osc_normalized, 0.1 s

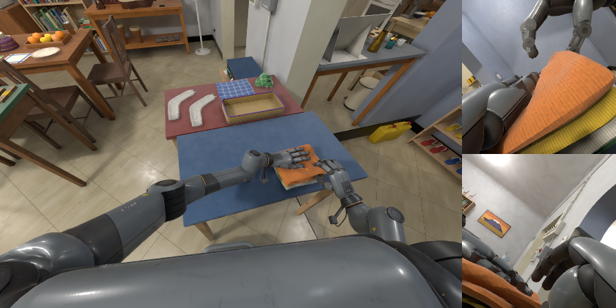R 393 -396 87, 80 17 -57, 57 9 82, 38, tips 17 20 124, 26 74 125, 6 74 124, -15 74 121. L 463 -315 10, 9 -49 -86, -15 85 -50, 28, tips 58 -103 74, 33 -143 96, 6 -153 102, -22 -145 97. Camera 122 -7 648, 57 -6 -82, -10 -99 0

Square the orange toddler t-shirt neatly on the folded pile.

[0.011, 0.001, 0.002, 0.000, 0.000, 0.000, 0.21, 0.000, 0.000, 0.000, 0.000, 0.000, 0.000, 0.000, 0.000, 0.000, 0.000, 0.000, 0.000, 0.000, 0.000, 0.000, 0.000, 0.000, 0.000, 0.42, 0.000, 0.000, 0.000, 0.000, 0.000, 0.000, 0.000, 0.000, 0.000, 0.000, 0.000, 0.000]
